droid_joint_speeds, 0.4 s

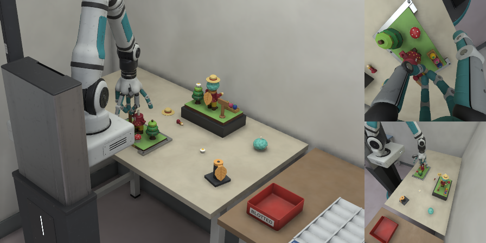R joints -27 18 132 2 31 -63, 393 178 115, -4 1 -100, 4 100 0, 8, tips 0 -12 146, 89 -29 145, 6 9 145, -8 10 146, -89 -29 145. Torso joints 710. Base. Camera -848 -1222 1176, 64 57 -51, 67 -74 2

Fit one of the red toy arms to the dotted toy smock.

[-0.01, 0.04, 0.00, 0.00, -0.04, 0.04, 1.00, 0.000, 0.000, 0.000, 0.000, 0.000, 0.000, 0.000, 0.000, 0.000, 0.000, 0.000, 0.000, 0.000, 0.000, 0.000, 0.000, 0.000, 0.000, 0.000]
